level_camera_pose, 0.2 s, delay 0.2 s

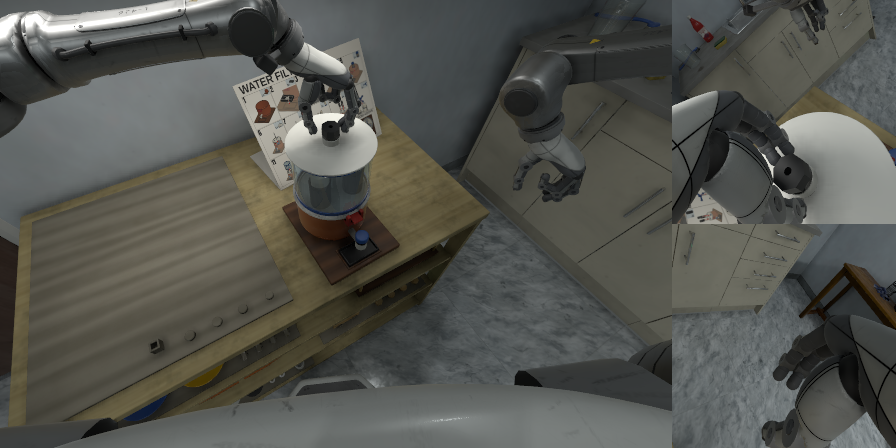R 419 462 406, 0 100 0, 91 0 -42, 42, tips 14 22 134, 26 79 135, 7 80 135, -11 44 71. L -14 352 469, -1 100 -2, -96 -2 -29, 44, tips 14 -20 134, 26 -81 135, 7 -80 135, -11 -44 66. Base. Head -6 56. Camera 668, 0 83 56, 100 0 0
R605616352500600500591500458042t500500500i500500500m500500500r500500500 L497588367499600498404498471044t500500500i500500500m500500500r500500500 B500500500 E500500

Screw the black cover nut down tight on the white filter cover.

L497588367501600498458499409043t501497500i500501500r500500505
